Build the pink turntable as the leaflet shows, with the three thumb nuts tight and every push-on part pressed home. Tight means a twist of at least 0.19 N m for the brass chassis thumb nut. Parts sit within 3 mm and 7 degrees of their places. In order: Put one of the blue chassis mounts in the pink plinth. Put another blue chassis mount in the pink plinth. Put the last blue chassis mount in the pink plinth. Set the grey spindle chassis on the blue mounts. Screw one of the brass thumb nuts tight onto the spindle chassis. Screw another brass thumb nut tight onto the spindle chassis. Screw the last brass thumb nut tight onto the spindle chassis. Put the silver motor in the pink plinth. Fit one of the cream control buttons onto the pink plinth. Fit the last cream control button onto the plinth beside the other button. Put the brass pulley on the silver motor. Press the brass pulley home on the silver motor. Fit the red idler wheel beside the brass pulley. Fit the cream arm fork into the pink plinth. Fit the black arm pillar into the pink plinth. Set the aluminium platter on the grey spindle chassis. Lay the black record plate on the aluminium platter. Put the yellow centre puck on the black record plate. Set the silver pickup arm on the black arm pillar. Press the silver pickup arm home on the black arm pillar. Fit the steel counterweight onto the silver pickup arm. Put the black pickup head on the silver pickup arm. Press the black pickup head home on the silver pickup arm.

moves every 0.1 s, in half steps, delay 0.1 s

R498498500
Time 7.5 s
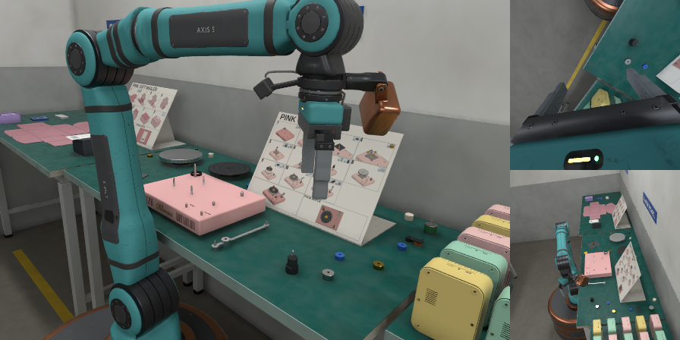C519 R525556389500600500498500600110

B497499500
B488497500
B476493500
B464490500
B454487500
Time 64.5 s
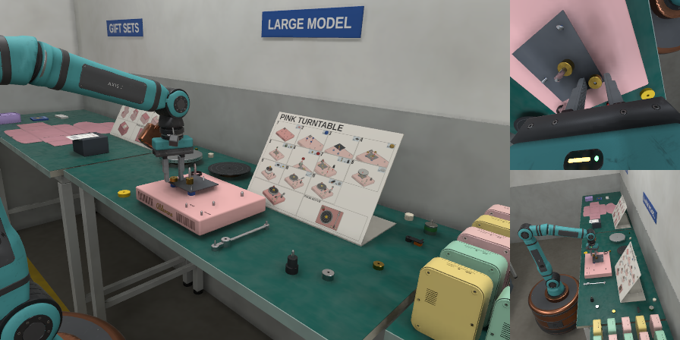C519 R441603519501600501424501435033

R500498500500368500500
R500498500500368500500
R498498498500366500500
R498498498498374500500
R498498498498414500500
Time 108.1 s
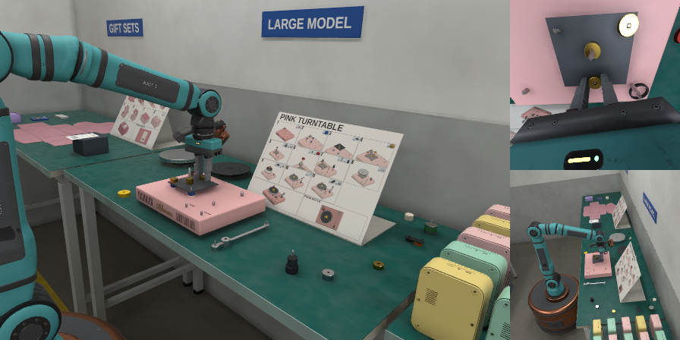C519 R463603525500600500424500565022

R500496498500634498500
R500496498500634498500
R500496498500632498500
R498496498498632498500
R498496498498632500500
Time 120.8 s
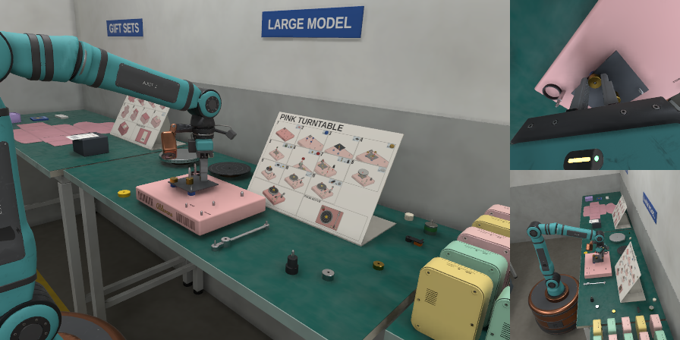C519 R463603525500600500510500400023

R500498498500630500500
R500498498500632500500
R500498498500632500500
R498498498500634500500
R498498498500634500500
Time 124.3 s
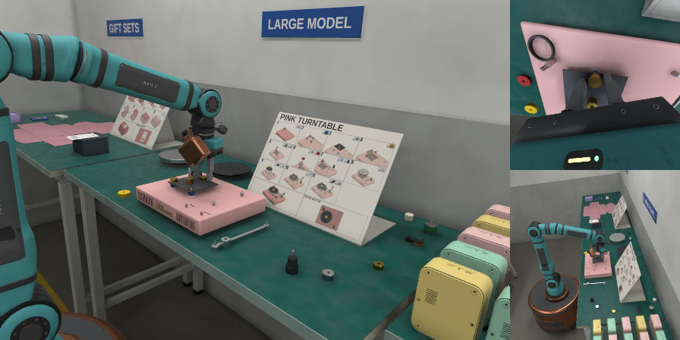C519 R463603525499600500595501470033

R498498498500380500500
R498498498500376500500
R498496498500376500500
R498496498502376500500
R498496498502376500500
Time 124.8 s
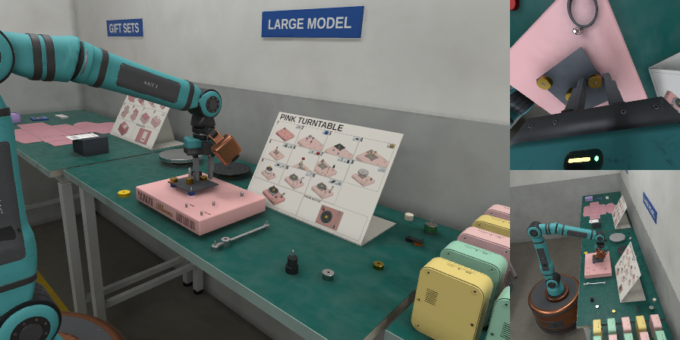C519 R463603525499600499580501560033

R500498498502376500500
R500498498500376500500
R500498498500376500500
R498498498502376500500
R498498498502376500500
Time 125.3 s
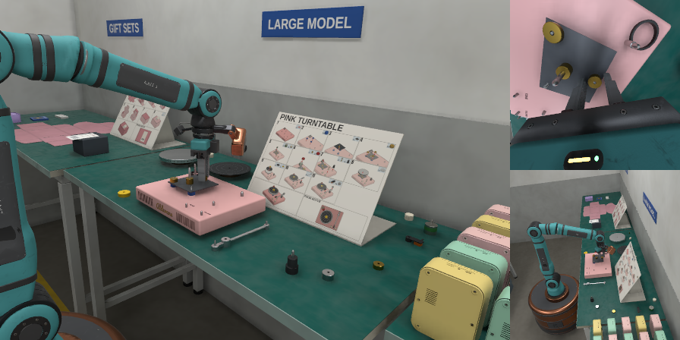C519 R463603525500600499495501600033

R498498498502376500500
R500496498500376500500
R500496498500376500500
R500496498500376500500
R498498498500376500500
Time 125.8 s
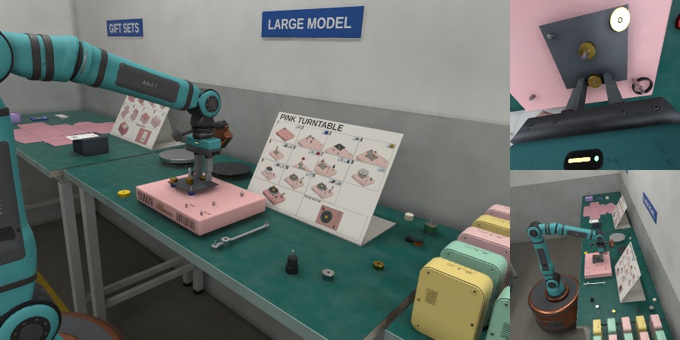C519 R463603525501600500414501552033

R497498497500378502500
R498498498500378502500
R500498498500376502500
R498498498500376500500
R498498498500376500500
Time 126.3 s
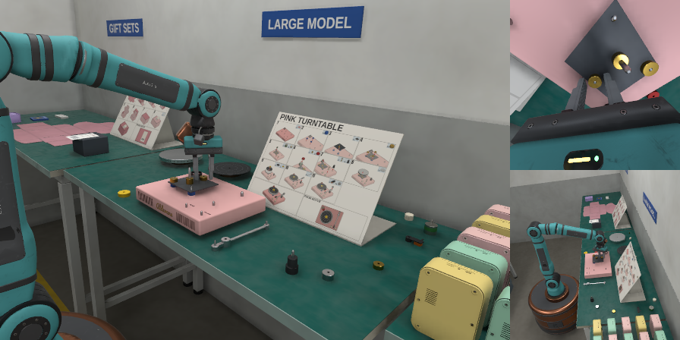C519 R463603525500600500409500458033

R498496498500376500500
R500496498500398502500
R500498498500440500500
R498498498500478500500
hold
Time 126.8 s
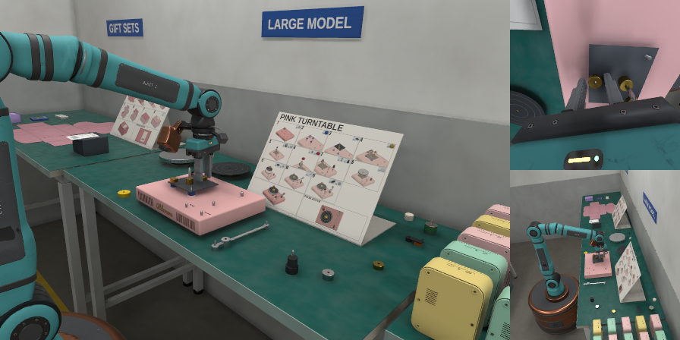C519 R463603525500600500453500412033

R498496498500500500467
hold
hold
hold
R500498498500524500500
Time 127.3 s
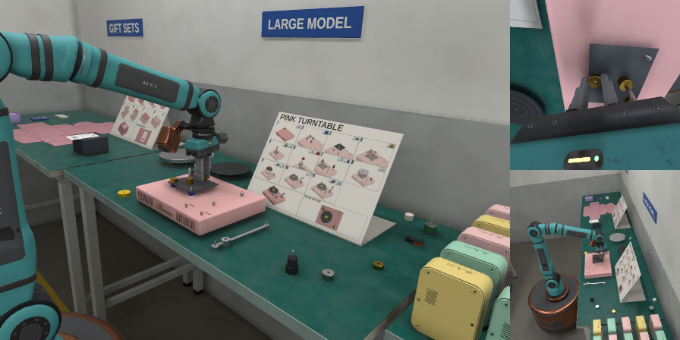C519 R463603525500600500453500412023

R500498498500566500500
R500498498500602500500
R500498498500620500500
R500498498500624500500
R500498498500624500500
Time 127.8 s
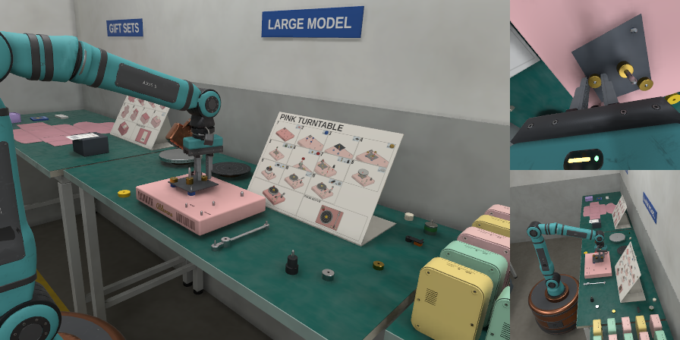C519 R463603525500600500407500464023

R500498498500624500500
R498498498500624500500
R498498498500624500500
R498498498500624500500
R498498498500624500500
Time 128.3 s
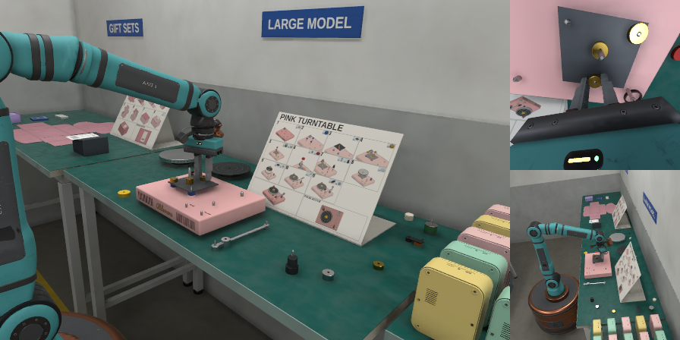C519 R463603525500600500418500557023

R497498497500624500500
R497498497500624500500
R498498498500624500500
R498498498500624500500
R498498498500624500500
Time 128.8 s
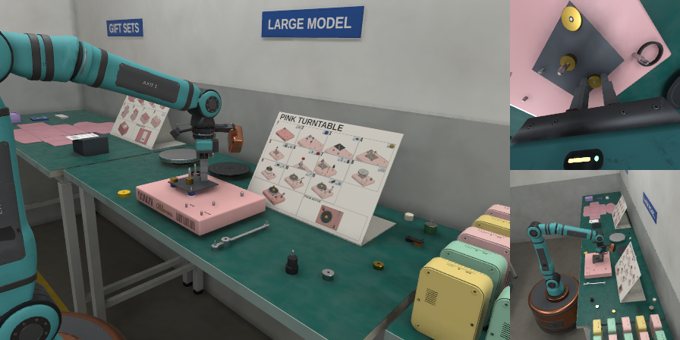C519 R463603525500600500501500600023

R498498498500624500500
R498498498500624500500
R498498498500624500500
R498496498500624500500
R498496498500624500500
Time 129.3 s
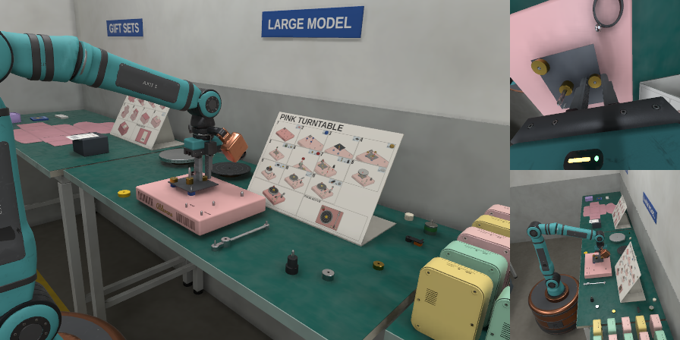C519 R463603525500600500583500556023

R498496498498626500500
R498498498498626500500
R498498498500626500500
R498498498500604500500
R498498498500562502500
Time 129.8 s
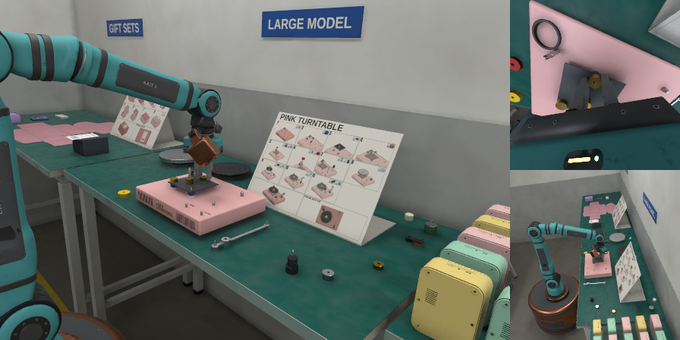C519 R463603525500600500594500466023

hold
hold
hold
R498498498500502500514
hold
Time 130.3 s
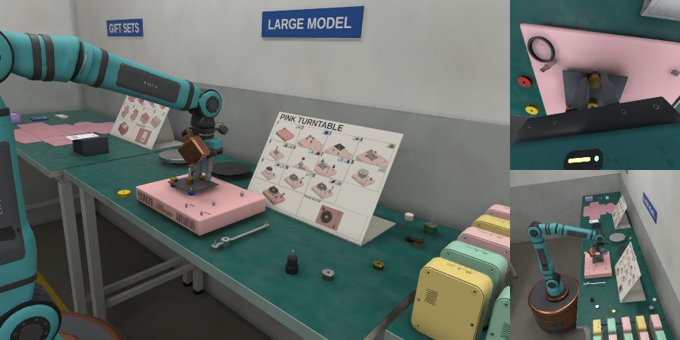C519 R463603525500600500590500457035

hold
hold
R500494498
R498482498
R499470496502500500514
R510456488502492500500
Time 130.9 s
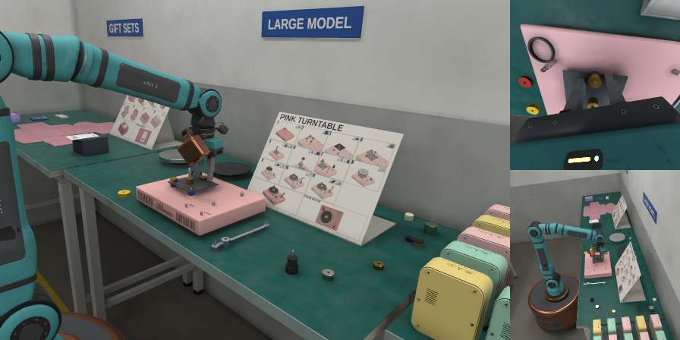C519 R463602525499600500590500456036

R527452476500482500500
R555466453500466500500
R582488433500450500500
R602504414500436500500
R615510406500426500500
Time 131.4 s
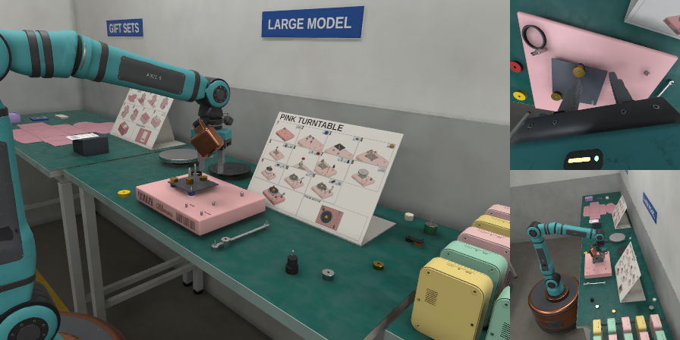C519 R473595516499600500598501479050

R622510400500422498500
R623510398500422498500
R623512398500422498500
R625512397500422498500
R625512397500422498500
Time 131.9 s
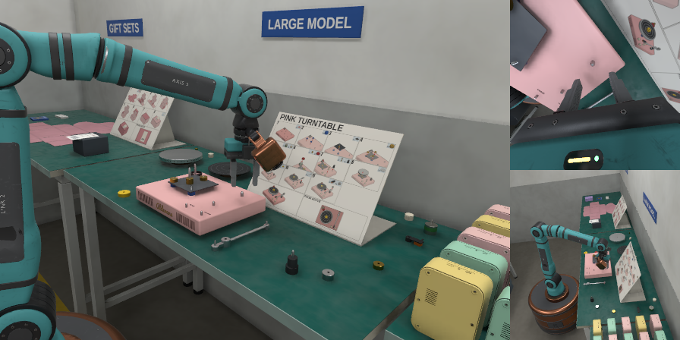C519 R500598494499600500592501538050

R625510397499422496500
R623512398500422498500
R623512398500422498500
R625512399500422498500
R625510399500422498500
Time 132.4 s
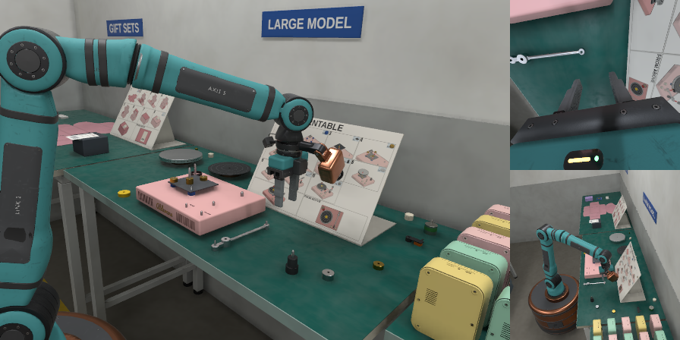C519 R528601471499600500554501584050

R625510399500422498500
R625512397500422498500
R623512398500422498500
R620512400500422498500
R610512411500430498500
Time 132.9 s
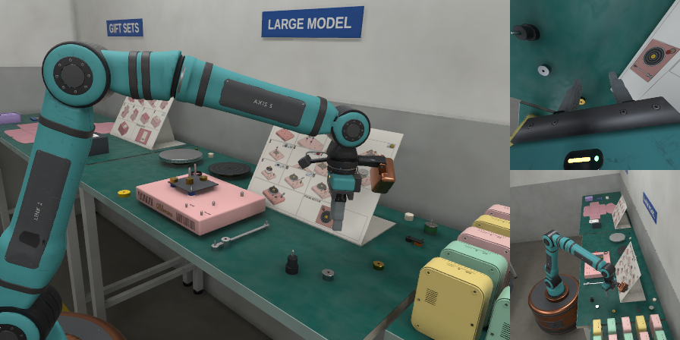C519 R556604448500600500495500600050

R594516424500440498500
R562528448500458498500
R534536470500476500500
R512530489500490500500
R503516497
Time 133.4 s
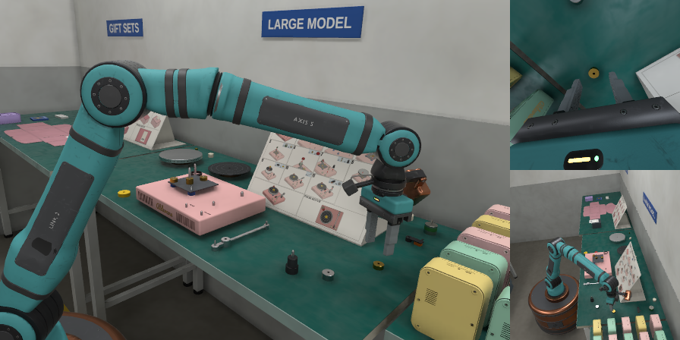C519 R572610435500600500460500592050

hold
hold
hold
hold
hold
R498498500
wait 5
R498510502
R498524502
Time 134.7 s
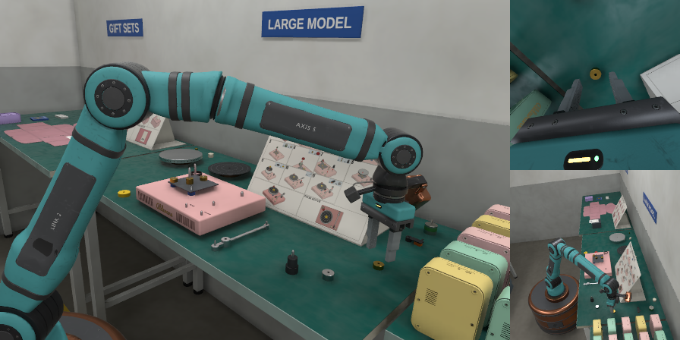C519 R573611434500600500459500591050

R498540502
R500542502
R498532500
R498516500
hold
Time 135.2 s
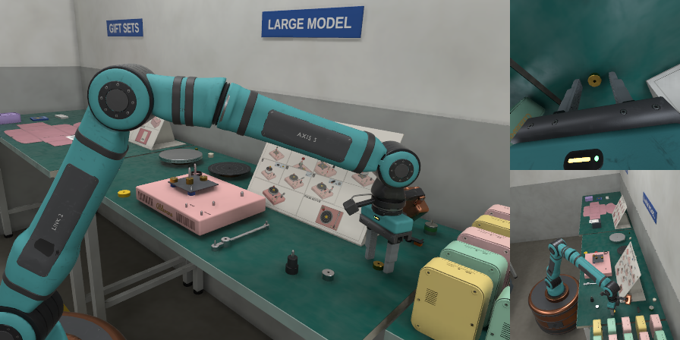C519 R573620435500600500459500591050

hold
R498496500500500500460
R498496500500500500460
R498498500500500498460
hold
